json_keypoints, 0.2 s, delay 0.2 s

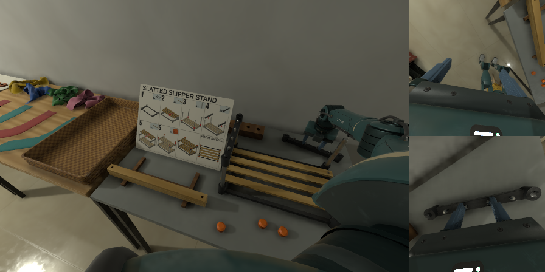R 404 -732 840, 13 -21 -97, -87 -50 0, 58. L 399 318 1144, 0 0 -100, 0 -100 0, 110. Base. Camera 105 -36 1407, 67 -32 -67, -43 -90 0
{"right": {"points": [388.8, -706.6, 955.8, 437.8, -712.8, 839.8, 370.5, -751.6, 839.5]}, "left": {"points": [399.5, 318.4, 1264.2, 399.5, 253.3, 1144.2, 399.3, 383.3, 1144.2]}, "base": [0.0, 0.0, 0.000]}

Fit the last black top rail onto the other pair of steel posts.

{"right": {"points": [390.6, -706.2, 955.9, 434.5, -715.3, 839.8, 377.5, -748.2, 839.5]}, "base": [0.1, 0.1, 0.000]}
